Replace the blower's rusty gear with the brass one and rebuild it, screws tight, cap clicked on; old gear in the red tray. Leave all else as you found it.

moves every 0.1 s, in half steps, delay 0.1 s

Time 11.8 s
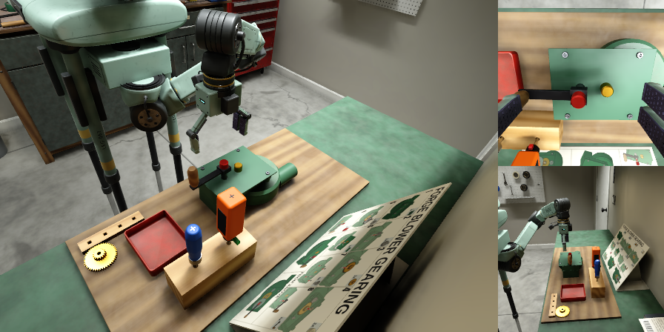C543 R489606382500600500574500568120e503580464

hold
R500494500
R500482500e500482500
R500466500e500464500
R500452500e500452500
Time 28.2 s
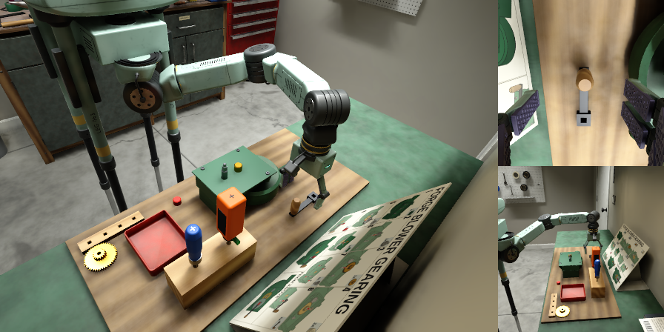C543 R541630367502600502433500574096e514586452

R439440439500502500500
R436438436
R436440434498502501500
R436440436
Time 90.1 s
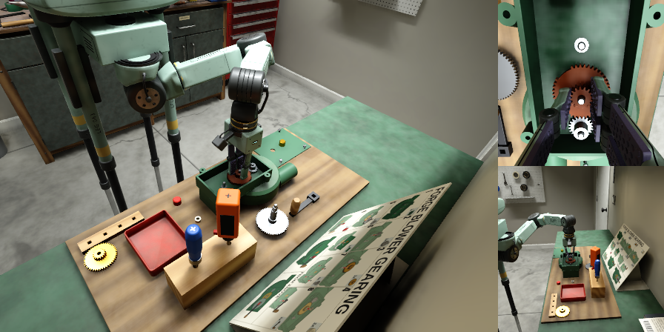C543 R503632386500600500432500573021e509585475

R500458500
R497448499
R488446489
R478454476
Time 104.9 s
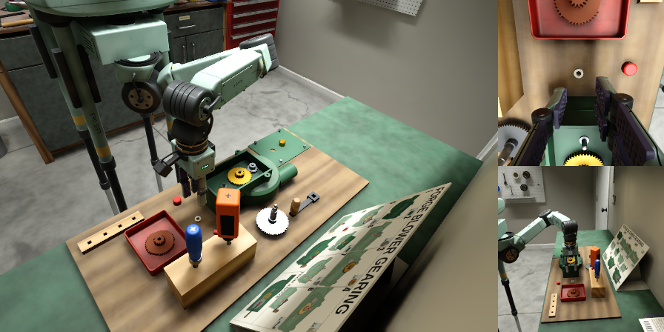C543 R477633360500600501432499573032e512578442

R501538497
R500516500
hold
hold
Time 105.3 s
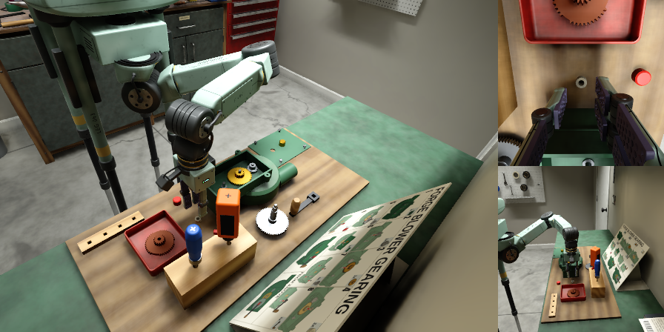C543 R477639359500600501432500573032e513580442

hold
R500516500
R500534500
R502542499
R502540499
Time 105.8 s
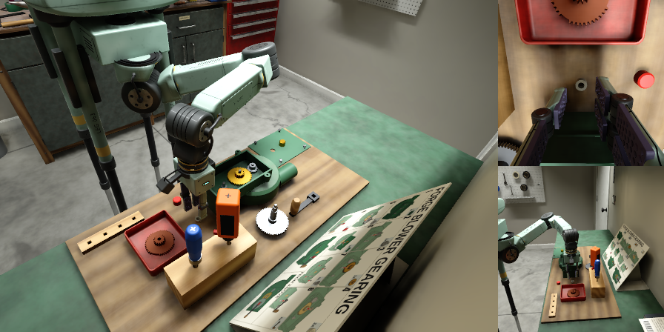C543 R477643359500600501432500573032e514583442

R500532500
R498526501
R500514500
R500504500
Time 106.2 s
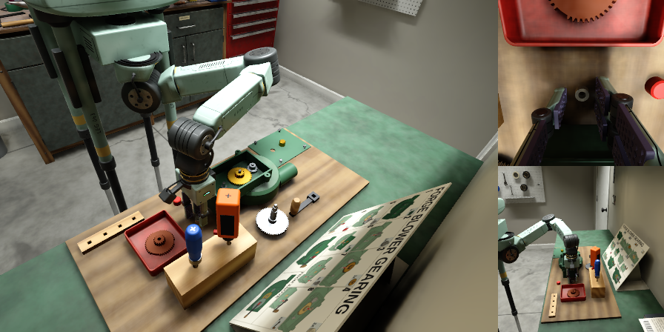C543 R477649359500600501432500573032e514585441

hold
R500500500498500501468
hold
hold
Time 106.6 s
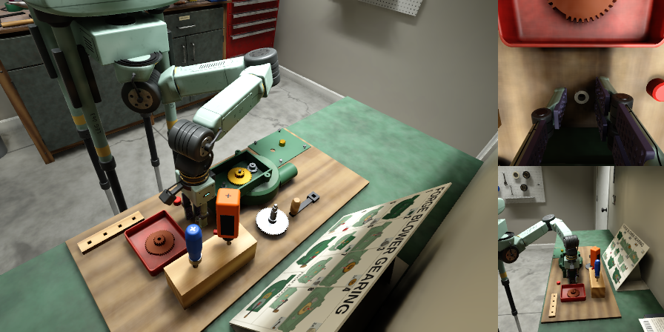C543 R477650359500600500432500573032e514585442

hold
hold
hold
hold
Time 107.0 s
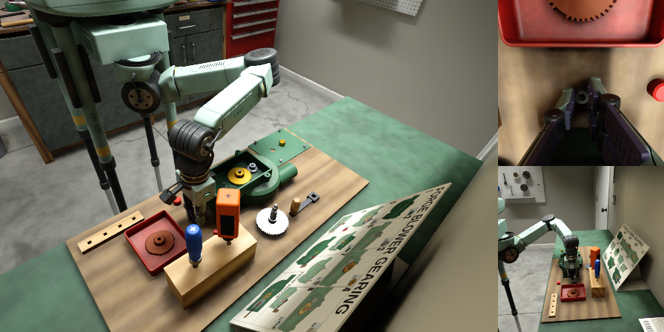C543 R477650359500600500432500573014e514585442

hold
hold
hold
hold
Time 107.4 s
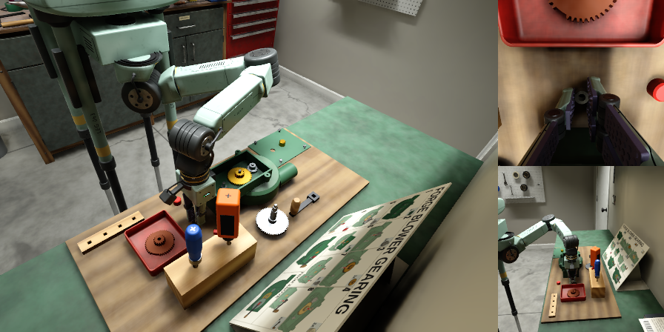C543 R477650359500600500432500573013e514585442

hold
R499474503
R495444506
R490418514
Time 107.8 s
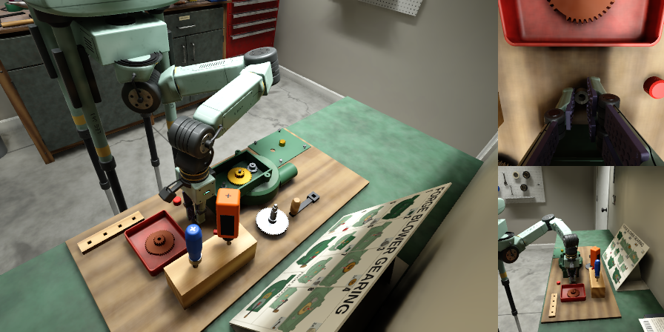C543 R477644360500600499432500573013e514583443

R486406521
R482400529
R482402535
R480402544
